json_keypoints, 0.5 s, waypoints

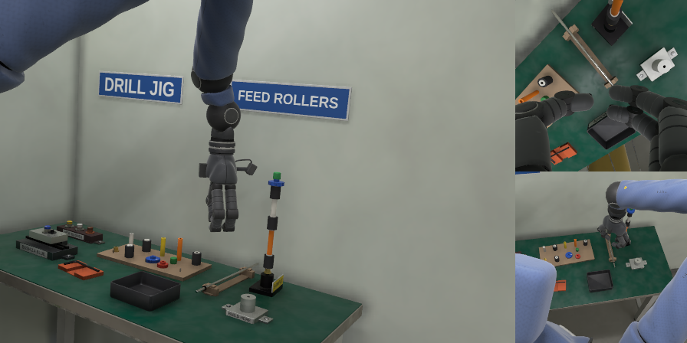R 654 -16 147, 3 0 -100, -16 -99 -1, 18, tips 0 -22 158, 15 19 159, -15 19 159. Camera 221 -1060 441, 44 89 -13, 90 -43 9
{"arm": {"points": [650.1, -16.2, 267.0, 657.1, 3.2, 147.2, 651.1, -34.6, 146.9], "thumb": [0.0, -21.5, 157.7], "index": [15.2, 19.3, 159.3], "middle": [-15.2, 19.3, 159.3]}}

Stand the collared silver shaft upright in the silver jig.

{"arm": {"points": [675.5, -12.5, 216.5, 668.8, 7.1, 96.5, 685.6, -31.3, 96.6], "thumb": [0.0, -22.6, 158.5], "index": [15.2, 21.3, 159.5], "middle": [-15.2, 21.3, 159.5]}}
